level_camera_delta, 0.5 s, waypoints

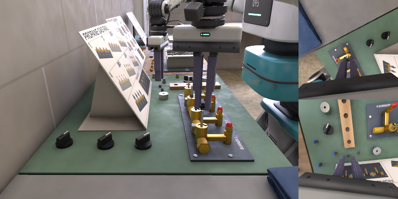R 32 269 912, 0 100 0, -29 0 -96, 25. L 113 205 477, 0 100 0, -94 0 35, 11. Base. Camera 316, -1 37 93, 100 3 0

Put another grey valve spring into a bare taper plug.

L500519500500500500489 B500500500
